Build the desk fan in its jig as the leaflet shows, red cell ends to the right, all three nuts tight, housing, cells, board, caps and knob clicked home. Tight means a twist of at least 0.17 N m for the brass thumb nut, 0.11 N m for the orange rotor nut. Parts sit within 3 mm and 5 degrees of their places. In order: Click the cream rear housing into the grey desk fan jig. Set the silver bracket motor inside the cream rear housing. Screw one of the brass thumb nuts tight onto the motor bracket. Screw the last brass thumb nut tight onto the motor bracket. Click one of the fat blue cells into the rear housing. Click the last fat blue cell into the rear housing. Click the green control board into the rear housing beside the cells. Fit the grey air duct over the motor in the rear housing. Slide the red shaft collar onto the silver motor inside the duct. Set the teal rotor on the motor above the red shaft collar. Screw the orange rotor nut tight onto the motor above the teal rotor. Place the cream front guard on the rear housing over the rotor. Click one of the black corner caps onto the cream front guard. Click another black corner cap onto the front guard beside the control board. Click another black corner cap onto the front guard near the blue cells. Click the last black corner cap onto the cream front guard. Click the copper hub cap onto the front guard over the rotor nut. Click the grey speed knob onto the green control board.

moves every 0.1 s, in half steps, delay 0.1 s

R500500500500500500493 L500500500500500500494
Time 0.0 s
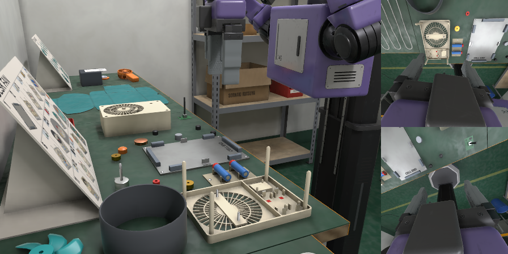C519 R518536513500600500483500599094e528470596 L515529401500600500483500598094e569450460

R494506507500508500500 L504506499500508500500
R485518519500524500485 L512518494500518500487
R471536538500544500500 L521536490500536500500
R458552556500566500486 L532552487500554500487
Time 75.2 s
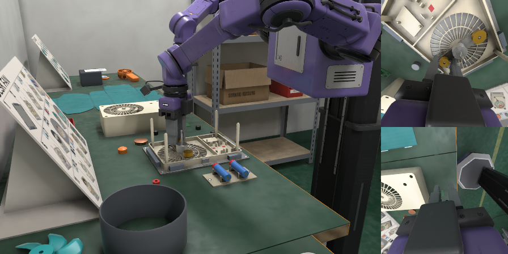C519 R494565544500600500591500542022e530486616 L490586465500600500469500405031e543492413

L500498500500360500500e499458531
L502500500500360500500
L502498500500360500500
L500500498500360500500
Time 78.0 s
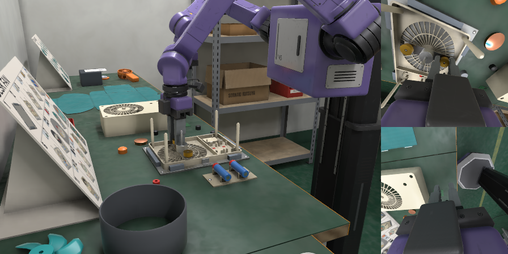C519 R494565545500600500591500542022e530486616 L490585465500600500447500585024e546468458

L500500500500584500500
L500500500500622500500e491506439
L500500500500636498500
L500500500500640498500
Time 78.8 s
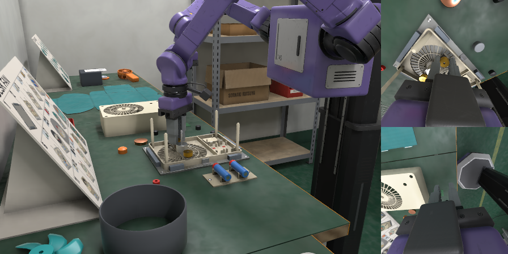C519 R494565545500600500591500542022e530486616 L490585465500600499563500577024e544471442

L500500500502640500500
L500500500500640500500
L500500500500640500500e496540436
L500500500500640500500
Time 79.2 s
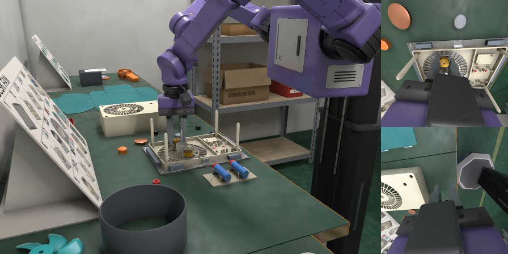C519 R494565545500600500591500542022e530486616 L490585465500600500600500493024e543477428

L500500500502640498500
L500500502502640498500
L500500502500642500500
L500500502500642500500e502546457
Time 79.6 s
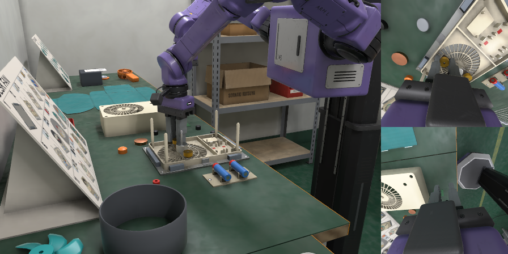C519 R494565544500600500591500542022e530486616 L490585465500600500561500421023e543484419

L500500502502642500500
L500500500502640500500
L500500500502640500504
L500500500502640500500e503542470
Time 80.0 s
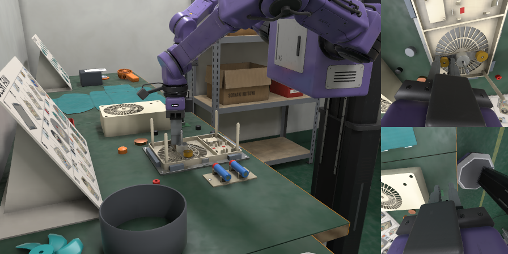C519 R494565544500600500591500542022e530486616 L490585465500600500481500402022e543492413

L500500500502638500500
L500500500502604500500
L500500500500558500500
hold
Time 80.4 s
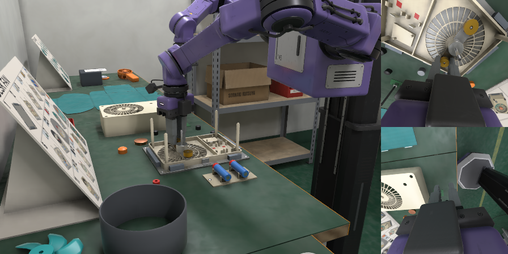C519 R494565545500600500591500542022e530486616 L490585465500600500420500440022e543497410

hold
hold
L500500500500500500510
L500500500500500500508
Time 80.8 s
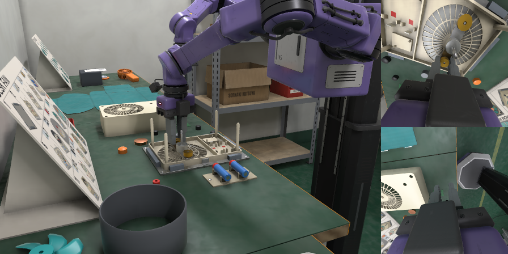C519 R494565545500600500591500542022e530486616 L490585465500600500417500444022e543497410

hold
hold
L500500500500482500500
L500500500500438500500e498488508
L500500500500396500500
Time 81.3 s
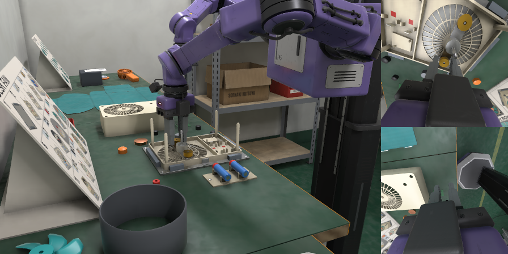C519 R494565544500600500591500542022e530486616 L490586465500600500420500439030e543496410

L500498502500370500500
L502498500500362500500
L500498500500358500500e500460529
L500500500500358500500
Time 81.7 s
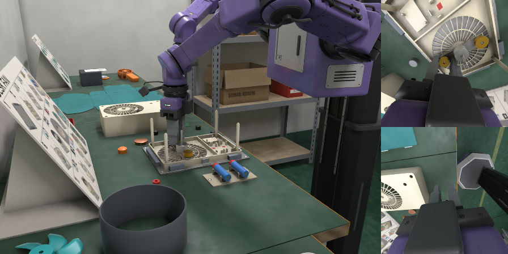C519 R494565545500600500591500542022e530486616 L490585465500600500483500401030e543489414

L502500500500358500500
L500498500500360500500
L500498500500360500500e499460541
L500500500500360500500
